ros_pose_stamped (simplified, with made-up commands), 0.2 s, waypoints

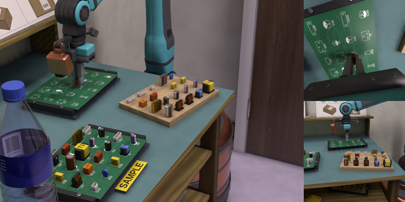R 607 69 899, 0 0 -100, -21 98 0, 10. Camera 1655 1109 1582, -72 -52 -46, -58 82 -2
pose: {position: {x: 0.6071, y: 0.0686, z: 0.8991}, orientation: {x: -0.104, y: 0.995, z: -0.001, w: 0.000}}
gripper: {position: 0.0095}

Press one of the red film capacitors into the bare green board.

pose: {position: {x: 0.6072, y: 0.0680, z: 0.8890}, orientation: {x: -0.104, y: 0.995, z: -0.001, w: 0.000}}
gripper: {position: 0.0000}
